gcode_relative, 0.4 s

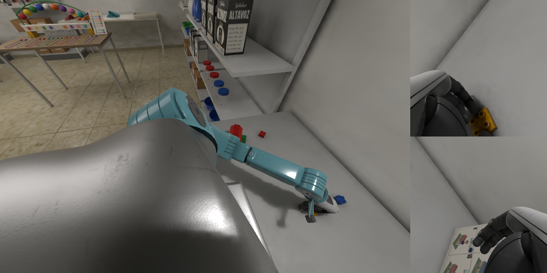R 469 -300 237, 0 0 -100, 96 29 0, 51, tips 15 14 124, 21 80 125, 4 79 125. L 519 121 0, 0 1 -100, -94 35 0, 17, tips 17 -23 106, 17 -66 108, 6 -44 74. Base. Head 78 49. Camera 91 76 583, 14 65 -75, 98 -21 0

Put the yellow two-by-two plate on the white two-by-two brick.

T1 G91 G1 X0.0 Y0.0 Z0.0 A0.0 B0.0 C0.0 S51.1
T2 G91 G1 X-0.2 Y0.0 Z10.4 A0.0 B0.0 C0.0 S0.7
T2 M100 (thumb) 0.4 -4.9 -0.8
T2 M100 (index) 1.1 4.3 -0.9
T2 M100 (middle) -0.2 0.0 -3.7
